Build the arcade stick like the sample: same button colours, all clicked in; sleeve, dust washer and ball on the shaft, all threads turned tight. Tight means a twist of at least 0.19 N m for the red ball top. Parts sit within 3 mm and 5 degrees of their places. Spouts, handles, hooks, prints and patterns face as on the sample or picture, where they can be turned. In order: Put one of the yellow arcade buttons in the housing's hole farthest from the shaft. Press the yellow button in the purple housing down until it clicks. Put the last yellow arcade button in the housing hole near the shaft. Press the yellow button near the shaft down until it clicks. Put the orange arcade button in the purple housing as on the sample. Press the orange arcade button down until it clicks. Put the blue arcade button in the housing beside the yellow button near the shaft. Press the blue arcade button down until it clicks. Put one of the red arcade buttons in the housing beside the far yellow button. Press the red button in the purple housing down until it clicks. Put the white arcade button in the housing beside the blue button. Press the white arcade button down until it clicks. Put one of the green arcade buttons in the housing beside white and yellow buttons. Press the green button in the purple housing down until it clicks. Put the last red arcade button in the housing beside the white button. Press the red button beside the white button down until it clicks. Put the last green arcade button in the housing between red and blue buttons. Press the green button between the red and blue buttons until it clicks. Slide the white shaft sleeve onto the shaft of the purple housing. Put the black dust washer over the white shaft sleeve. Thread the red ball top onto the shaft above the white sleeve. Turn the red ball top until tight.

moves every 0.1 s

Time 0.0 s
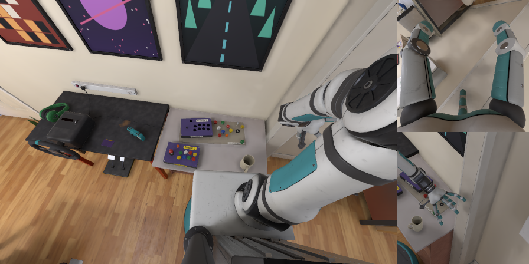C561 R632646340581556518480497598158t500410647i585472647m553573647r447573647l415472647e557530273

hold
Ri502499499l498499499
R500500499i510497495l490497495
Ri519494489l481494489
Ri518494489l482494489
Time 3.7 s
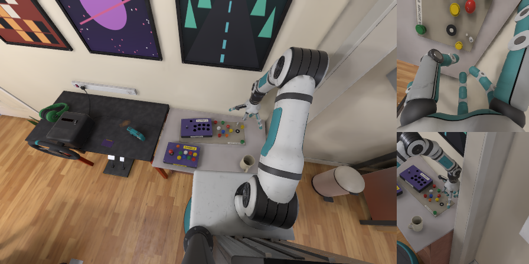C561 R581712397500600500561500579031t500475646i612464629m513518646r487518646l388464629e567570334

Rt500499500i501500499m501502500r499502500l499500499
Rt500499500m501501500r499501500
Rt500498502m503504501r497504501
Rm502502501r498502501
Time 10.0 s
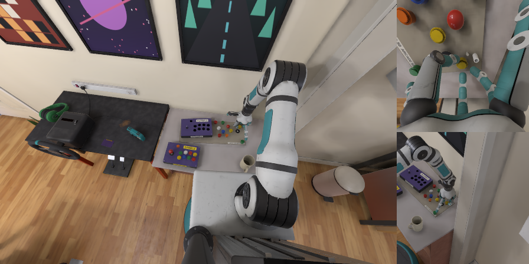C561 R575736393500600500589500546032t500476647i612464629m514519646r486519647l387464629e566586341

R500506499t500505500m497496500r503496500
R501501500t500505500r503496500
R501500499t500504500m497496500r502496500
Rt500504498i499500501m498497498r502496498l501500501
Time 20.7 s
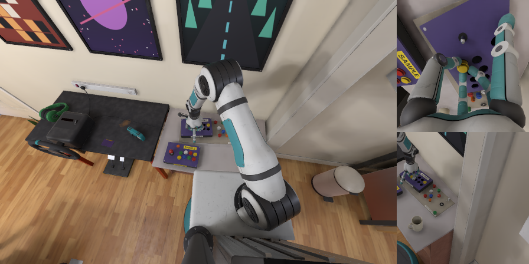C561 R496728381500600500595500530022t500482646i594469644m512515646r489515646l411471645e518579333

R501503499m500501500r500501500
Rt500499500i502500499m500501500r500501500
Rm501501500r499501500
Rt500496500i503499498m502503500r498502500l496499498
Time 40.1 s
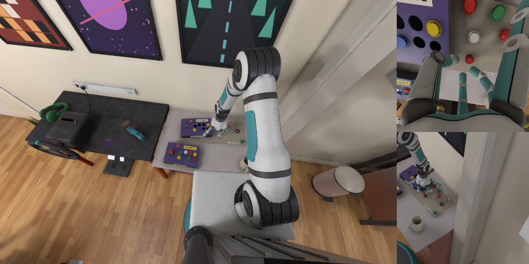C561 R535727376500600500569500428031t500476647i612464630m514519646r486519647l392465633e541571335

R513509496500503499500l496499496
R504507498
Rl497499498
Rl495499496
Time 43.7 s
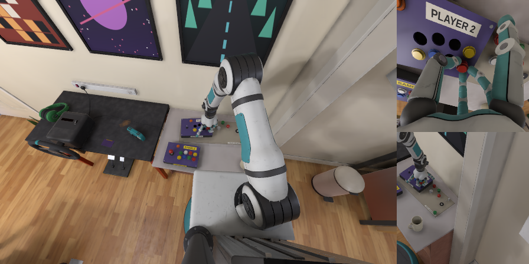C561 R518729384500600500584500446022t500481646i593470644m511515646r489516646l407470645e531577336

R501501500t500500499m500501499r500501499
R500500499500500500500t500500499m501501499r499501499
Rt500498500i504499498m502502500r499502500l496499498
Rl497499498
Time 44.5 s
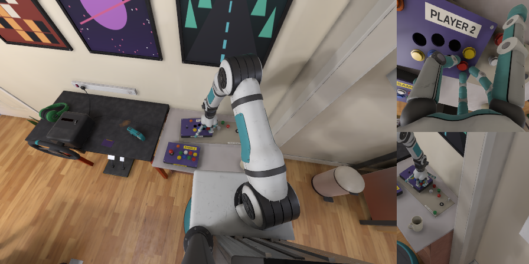C561 R518729384500600500584500446026t500479647i607466635m512517646r487518647l394466635e531577336

R501493499t500505500m494492500r505494500
R500493500t500506499m497495499r504495499
Rt500502499m499499499r501498499
Rt500507497i503499497m497496497r503495497l499499499
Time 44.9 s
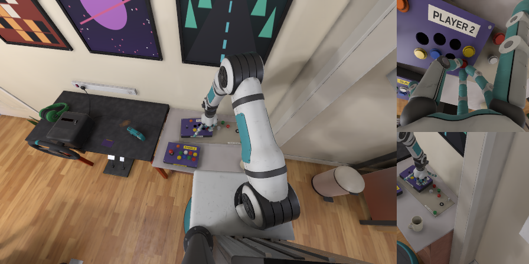C561 R518727384500600500584500446011t500487646i609465633m508511646r492512647l389464631e531575336

R501500499t500501500i504498496m499499500r501499500l498499498
R501501499t500501499m499499499r501499499
R501505499t500505497i502499498m497496497r504495497l501500501
R501509499t500512493i498501502m494491494r507491494l505502504
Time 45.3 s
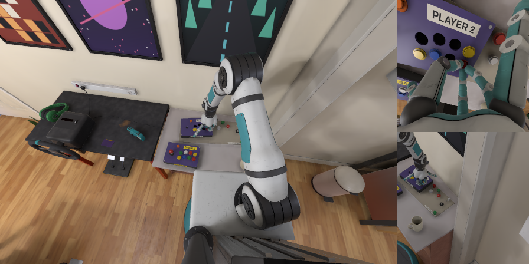C561 R518728384500600500584500446006t500490645i609464632m507509645r493509645l388464630e531576336

R501512499t500512493i495502504m493491494r507490493l508502507
R501516499i494502505r507491494l506502505
R501517499i494502504l506502505
Ri494502504l506502505
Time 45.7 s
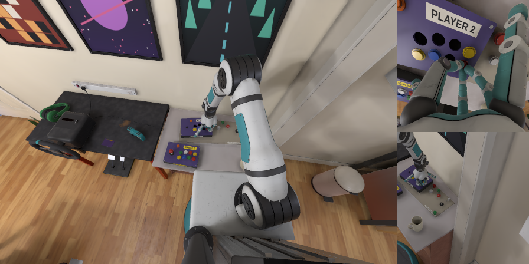C560 R518729385500600501584500446005t500491644i603466637m507509645r493509645l396466637e531578338

hold
Ri494502504
R501514499i494502504
R501505499
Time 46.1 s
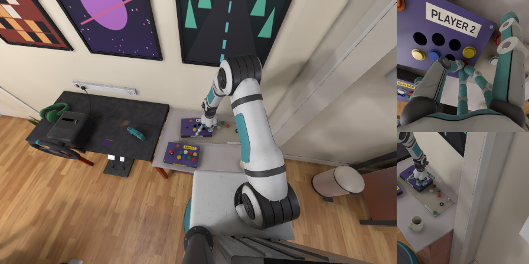C560 R518729385500600501584500446005t500491644i596469642m507509645r493509645l400467640e531577338

R501496500
R502492500t500505496i504499497m497496496r504495496l497499498
R506489501500499500500t500494500i513496491m503505500r498504500l494498495
R517490504501495500500t500485503i514496490m507511502r494510501l489496490
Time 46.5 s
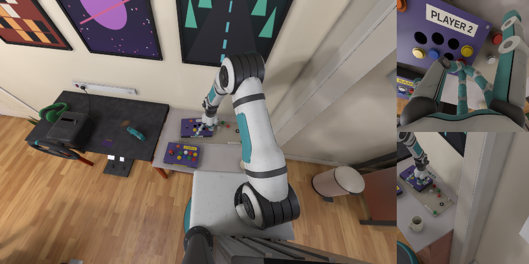C561 R520726385500600500585500447006t500490643i602467638m507509644r492509644l397466638e532575336

R529497507500490500500t500483505i512496491m507512504r493512503
R539501510500486500500t500490502i509497492l491497492
R542503511500485500500m503504501
R531507508500488500500t500499500i503499497l493498494
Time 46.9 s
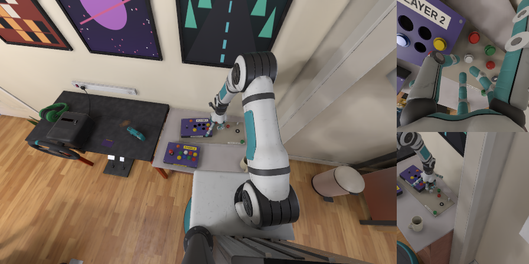C561 R535727389500600500594500465031t500476646i612464630m514519647r486519647l390464632e541576338

R517510503500492500500l496499496
R506507500
R502502500
hold
hold
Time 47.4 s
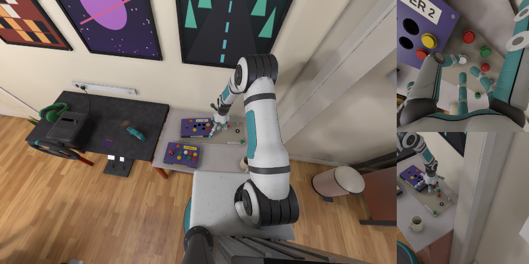C561 R538730390500600500595500469032t500476647i613464629m514519647r486519647l387463629e543578339

R500506500
R500513500
R500517500
R500515500t500502500m499498500r501498500
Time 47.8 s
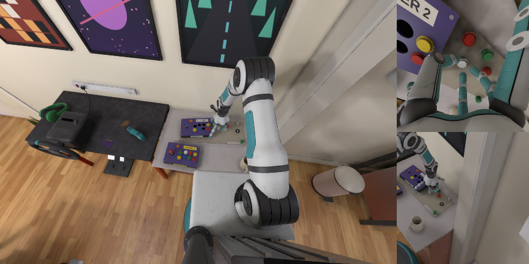C561 R538734390500600500595500469032t500476647i613464629m514519647r486519647l387463629e543582341

R500510499t500505500m497496500r503495500
R501505499t500505500m497496500
R501501499t500505500m497496500r503496500
Rt500504498i499500501m498497498r503497498l501500501
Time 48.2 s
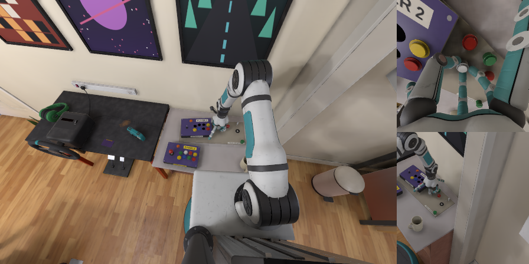C561 R538738390500600500595500469023t500480647i613464629m512516647r488516647l387463629e543585342

Rt500508495i495502505m496494496r505493495l504501504
Rt500512493i494502505m493491494r507490493l506502505
R500498499t500510495i494502505m495494496r505492495l506502505
R500491499t500509495i494502505l506502505
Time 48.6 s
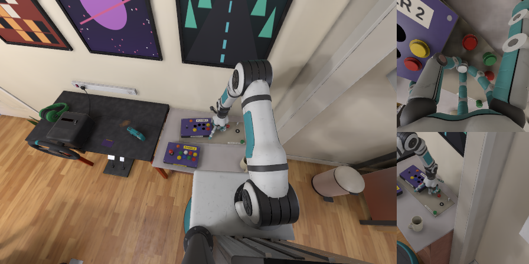C561 R538737390500600500595500469020t500482646i607466634m511514646r489515646l393465634e543585342

R499481499500499500500i494502505l506502505
R494472500500497500500i494502505l506502505
R486469501500494500500i494502504l506502504
R473478502500490500500i497501502l506502504
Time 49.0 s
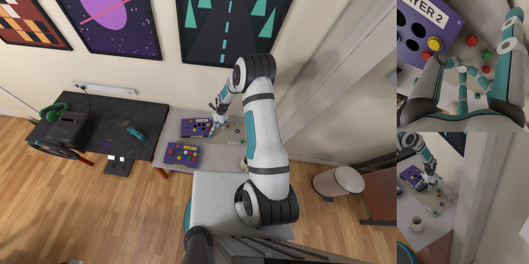C561 R534727391500600500596500474021t500482646i601468640m511515646r489515646l399467639e541577338

R462490502500486500500r504492496l505502504
R454497503500483500500i497501502l506502503
R452499503500483501500l503501502
R455500503500484501500l500501500
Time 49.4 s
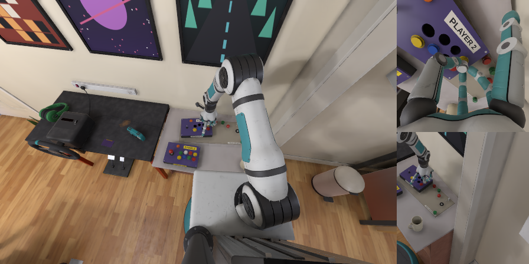C561 R516725392500600500600500497021t500482646i597469642m511515646r489515646l406469643e531577337

R461500502500485501500l502501501
R473502501500490500500l501500501
R487504500500495500500
R496503500
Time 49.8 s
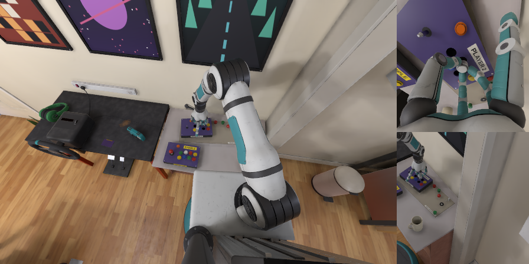C561 R504726392501600500599499512021t500482646i596469642m510515646r489515646l405469643e524581336

Rm496495497r505492495l497499498
Rl495499497
hold
hold
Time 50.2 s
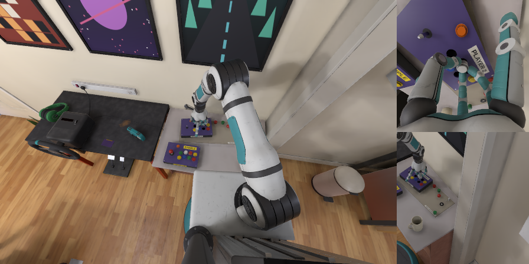C561 R503727393500600500599500512021t500482646i596469642m510515646r489515646l401468641e524581336

R501501499
R501504499t500507497m497496498r504494497
R501505499t500502499m499499499r501498499
R501505499t500499500m500501500r500501500
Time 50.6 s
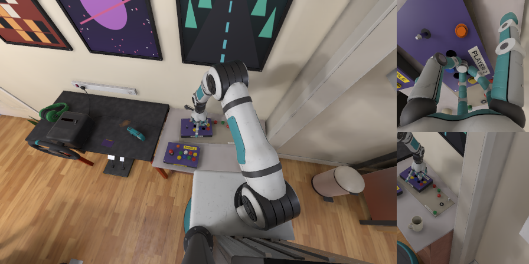C561 R503728392500600500599500512021t500481646i596469642m511515646r489515646l400468640e524582337

R500503499
Rt500499500m501501500r499501500
hold
Rt500498500m501501500r499501500
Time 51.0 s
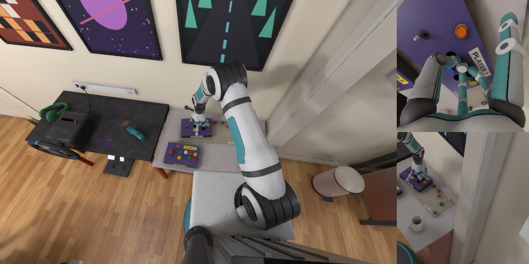C561 R503729392500600500599500512025t500479646i596469642m512516646r488517647l400468640e523583337

Rm501501500
Ri503499498m501501500r499502500l498499499
Rt500501500i517494487m500499500r501499500l487495489
R501496499t500505500m497496500r504496500
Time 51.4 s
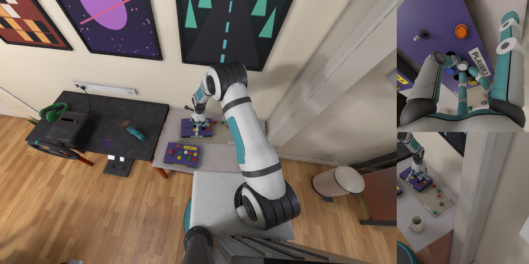C561 R503729392500600500599500512027t500478646i601468640m512517646r487518647l398467639e523583337

R501494499t500509500m495493500r506492500
R501493500t500509501m497497501r503496500
R501494500t500505500m497496500r503495499
R501496499t500501499m499499499r501498499l499500499
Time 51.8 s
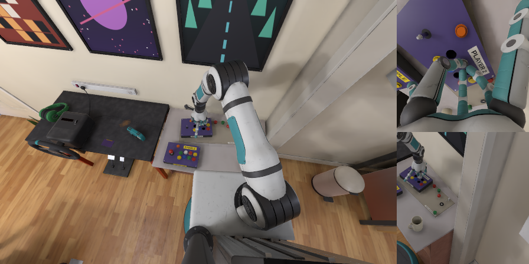C561 R503727393500600500599500512012t500487647i611464631m509512647r491512647l388463630e524582336

Rt500504497i501500499m497495497r504495497l500501500
Rt500501500i502499498m499499500r501499500l499500499
R500501499t500501500m499499500r501499500l499500499
R500505499t500505497i500500499m497496497r503496497l500499500
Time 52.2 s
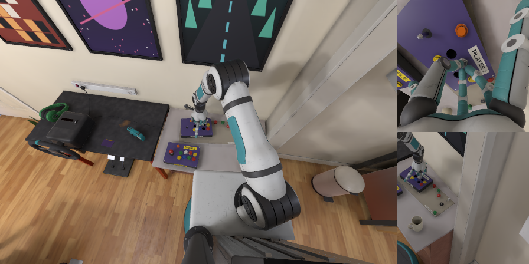C561 R503727392500600500599500512008t500489646i611464631m508510646r493509646l389464631e524582336

R501509499t500512493i496502504m493491494r507491494l503501503
R501512499t500512492i493503506m493490493r508490493l506502505
R501515499t500512493i493502505m493491494l507503506
R501516499i494502504l507502505
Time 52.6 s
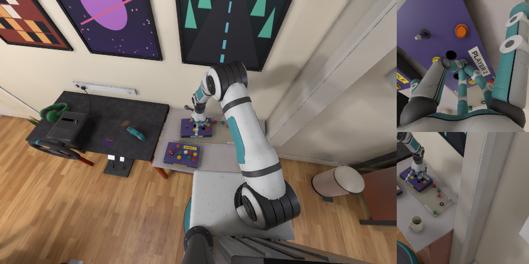C560 R503729394500600500599500512005t500490645i604466636m507508645r493508645l394466636e523584338

Ri494502504l506502504
Ri494502504l504501503
Ri493502504l506502504
R500514499i493502504
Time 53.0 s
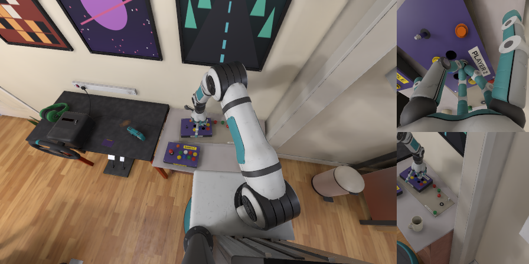C560 R503729394500600500599500512005t500490645i597468641m507508645r493508645l400468640e523584339

R500505499i494502503l502501501
R501496499t500511493
R502492500t500505496i503499498m496496496r504496496l495498497
R505489501501499501500t500494499i513496492m502505499r498504499l489496492
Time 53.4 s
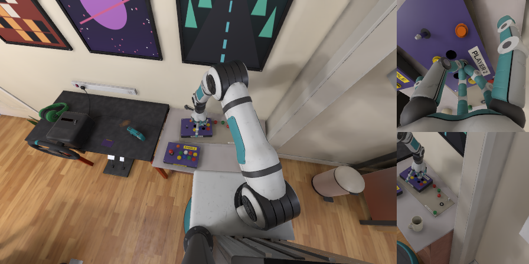C561 R504728392501600499599499512004t500490645i592470643m507508645r493508646l402468641e524582336

R517490503501496501500t500487501i516495489m507511501r493511501l490496492
R531496504500492500500t500484504i515495489
R543499507500488500500i510497492l495499496
R550499509500486500500i506498495l496499496
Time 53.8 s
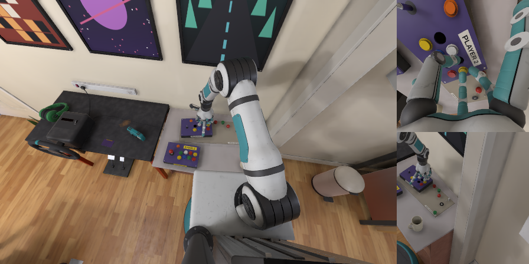C561 R515726395500600500597500524028t500477646i610464632m513518646r487518646l395466636e531580338

R553499510500485500500l495499496
R552500510500485500500l496499497
R550502509500485500500
R546504508500486500500l496499497
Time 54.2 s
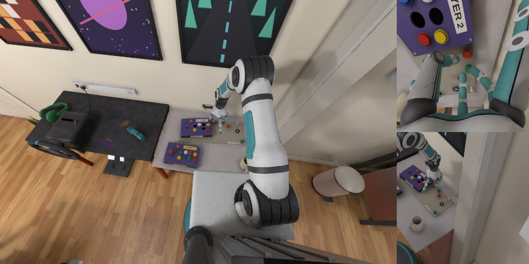C561 R537726400499600500590501544031t500476646i612464630m514519646r486519647l392465633e543581340

R532507505500490499500l496499496
R518509502501495499500l496499496
R507506500501498500500
R502501500500499500500
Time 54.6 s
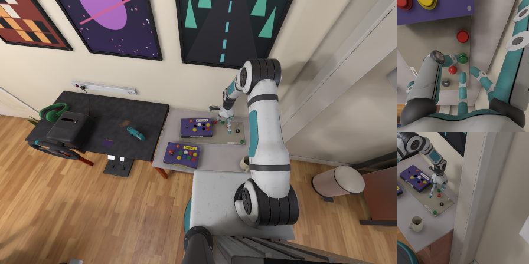C561 R546730401500600500585500553031t500476646i612464630m514519646r486519647l388464630e548584342

hold
hold
R500506499
R500514499
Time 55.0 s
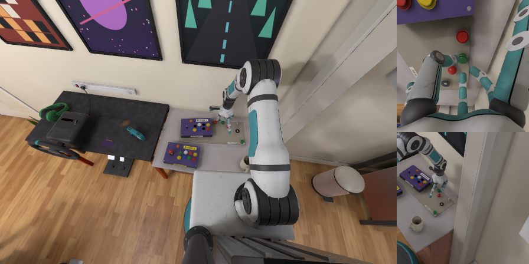C561 R546730402500600500584500554031t500476646i612464630m514519646r486519647l387464629e548585343

R499518499
R500515500t500501500m500499500r501499500
R500510499t500505500m498497500r503496500
R501504499
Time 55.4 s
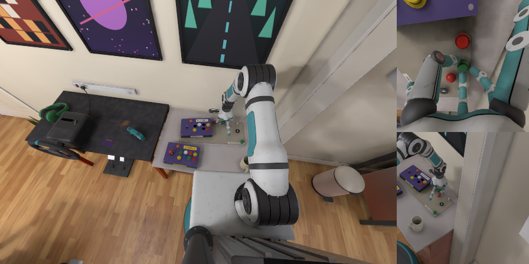C561 R546737402500600500585500553029t500478646i612464630m514518646r487518647l387464629e548590344

R500501499t500505500m497497500r503496500
Rt500501500m497497500
Rt500504498i499500501m498498499r503497498l501500501
Rt500508496i495502505m497495497r505494496l505501505
R501498499t500511494i494502505m496494495r506492494l506502505
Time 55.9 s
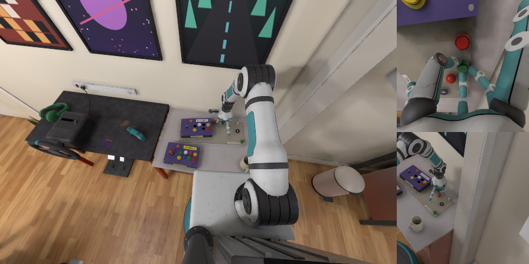C561 R545738402500600500585500553022t500481646i611464631m511516646r489515647l388464630e548590344

R501491499i494502505r505492495l506502505
R499481499500501500500i494502505m495494496r505491495l506502505
R489472497500502500500t500510495i494502505l506502505
R478467494500503500500i494502504m495494497l506502505
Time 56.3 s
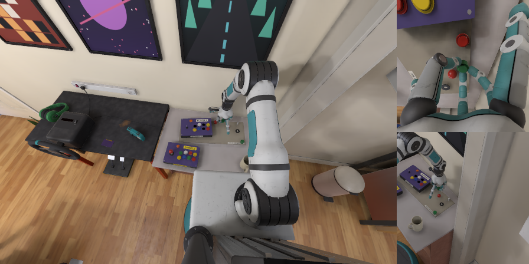C561 R544731401500600500585500552021t500482646i604466637m511515645r489515646l395466636e547585342

R465473491500504500500i495502504l506502504
R455484489500505500500
R450493488500505500500i496501502l503501502
R450497488500505500500i499500500l505501503
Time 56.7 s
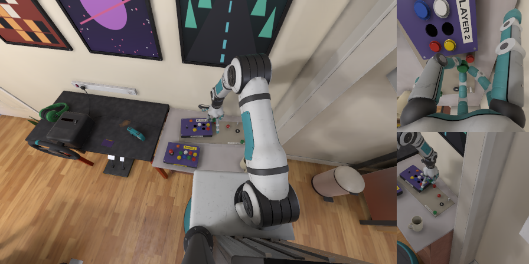C561 R526723397500600500589500546021t500482646i599468641m511515646r489515646l401468640e537578338

R450499488500504501500
R451500488500504501500i497501502l503501502
R453502488500504501500i495502503l502501501
R457504489500504500500
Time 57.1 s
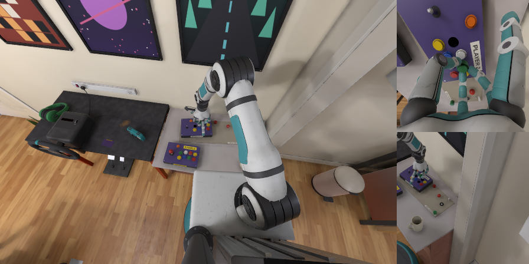C561 R505724392500600500591500541021t500482646i596469642m511515646r489515646l405469643e525578335

R470506492500503500500
R484508495i498500501l501500500
R495505498
Ri498500501l502501501
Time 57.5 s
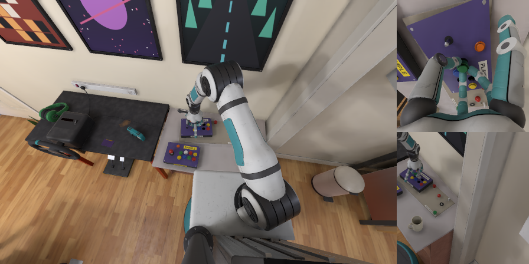C561 R496727390501600500592499538021t500482646i593470644m511515646r489515646l407470644e520581335

R501499499500500501500m496494497l503501501
R501499499
hold
hold
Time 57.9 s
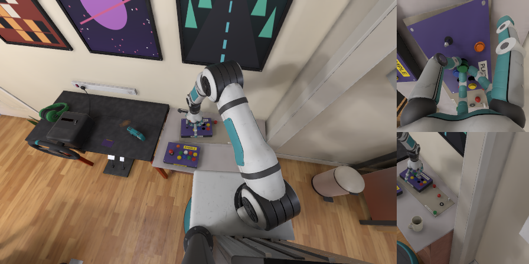C561 R496727390500600500592500538021t500482646i592470644m511515646r489515646l410471645e520581335

hold
R501501499
R501504499t500508496m497495497r504493496
R501505499t500503499m499498499r501498499
R501505499t500499500m500501500r500501500
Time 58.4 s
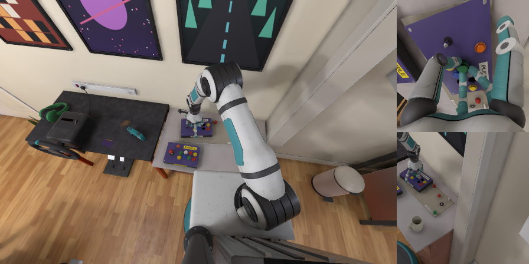C561 R496728390500600500592500538021t500482646i592470644m511515646r489515646l410471645e519582335

R501503499m500501500
Rm501501500r499501500
Rt500499500m501501500
Rt500497500m502502500r498502500
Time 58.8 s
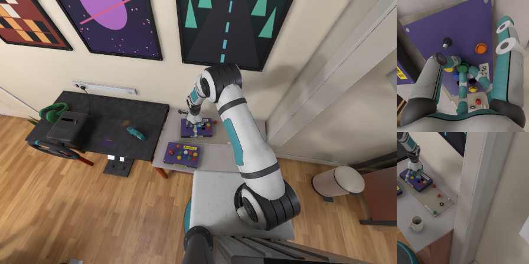C561 R496729390500600500592500538025t500480646i592470644m512517646r488517647l410471645e519583335

Rr498503500
Rm501501500r498503500
Rt500502500i521493485m499499500r500499500l477492484
R501497499t500506500m497496500r503495500
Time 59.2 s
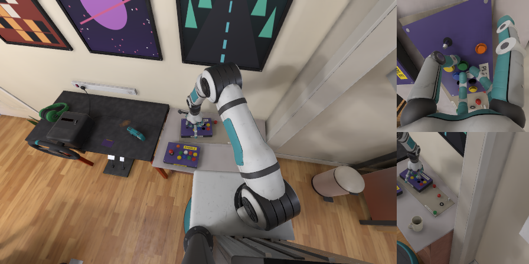C561 R496729390500600500592500538028t500478646i595469642m514518646r487518646l406469643e519583335

R501494499t500509500m495494500r505492500
R500493500t500505500m494492500r506492500
R500493500t500505500m497496500r503496500
Rt500504500i501500499m497496500r502497500
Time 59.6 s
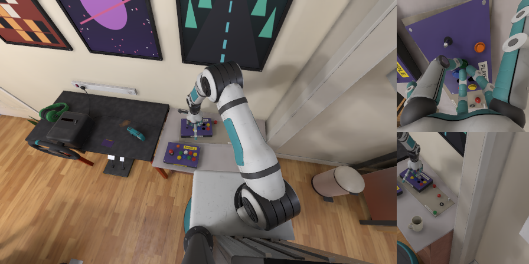C561 R496727390500600500592500538012t500485647i612463630m508511647r492511647l388463629e520582335

Rt500504498m498498498r502498498l500500501
R501500499t500501500m499499500r501499500l499500500
R501501500t500503499m498498499r502498499l500501501
R501505500t500507497i499500501m496494497r504495497l504502504
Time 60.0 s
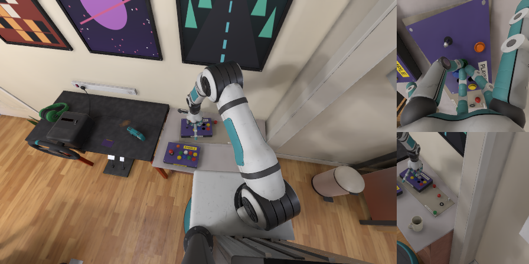C561 R496727390500600500592500538007t500489646i611464631m508510646r493509646l387463629e520582335

R501509499t500500501i502500498m499500500r501500500l501500500
R501512499t500498501m500500501r500500501
R501517499i503499497m500501501l498499498
R501518498t500497501
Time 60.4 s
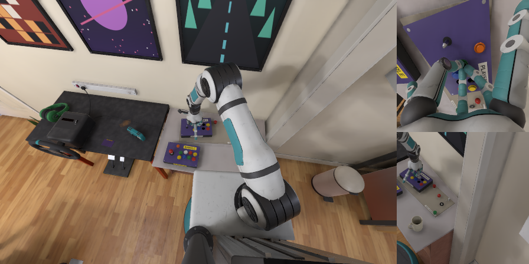C560 R495729391500600500592500538004t500490645i610464632m507508646r493508646l388463629e519584337

Rt500498502m500502502
Rt500498501i502499498m500502501r500501501
Rt500503499i500500499m498498499r503498499l502501502
R500516498t500507496i497501503m495495496r505495496l506502505
R500506498t500510494i494502505m494493495r506493495l506502505
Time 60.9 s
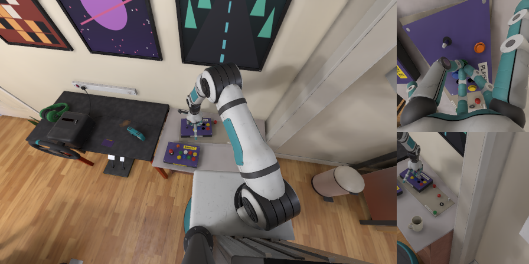C560 R495729391500600500592500538005t500490645i609464632m507508645r493508645l389464631e519584337

R501496499r507492495
R502491499t500505497i498501501m497497497r504496497l501500501
R507487501501499500500t500494500i504499496m503505500r498505500l497499497
R519486504501493500500t500484503i507498494m507512502r493511501l495498495
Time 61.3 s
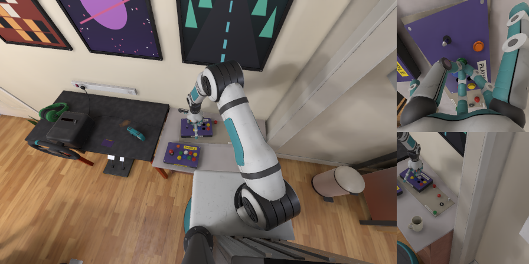C561 R497726390500600500592500539002t500492643i606466635m507507644r493507645l392465633e521581334

R531491508500487500500t500484503i507498494m507513502r493512502l495499496
R539496511500483500500
R541499512500481500500
R541499513500481500500
